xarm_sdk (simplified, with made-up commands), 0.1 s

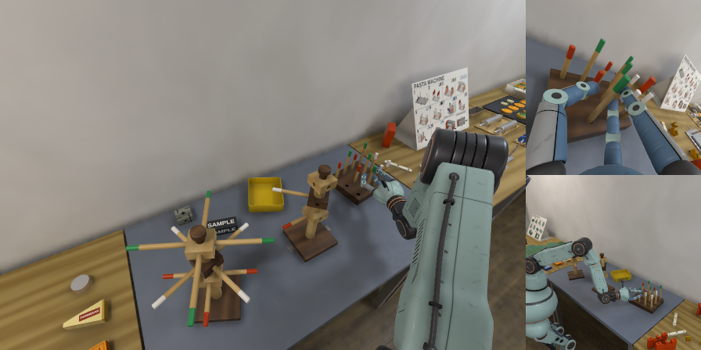R 444 -517 113, 91 -39 -12, -38 -92 7, 29, tips 0 -32 146, 13 12 156, -16 8 155. Base. Head -29 42. Camera 46 170 730, 65 -35 -67, -48 -88 0
arm.set_servo_cartesian([443.7, -517.4, 112.9, 150.6, -81.9, 6.5])
arm.set_gripper_position(173)
arm.move_thumb(0.0, -31.8, 146.3)
arm.move_index(12.9, 12.3, 155.9)
arm.move_middle(-15.7, 8.2, 155.4)
base.move(0.0, 0.0, 0.0)
head.move(-28.6, 42.3)

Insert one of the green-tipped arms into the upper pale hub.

arm.set_servo_cartesian([443.7, -517.3, 113.1, 150.5, -81.9, 6.6])
arm.set_gripper_position(129)
arm.move_thumb(0.0, -22.3, 145.8)
arm.move_index(12.6, 12.1, 155.8)
arm.move_middle(-15.7, 8.4, 155.2)
base.move(-0.1, -0.1, 0.0)
head.move(-28.4, 42.3)
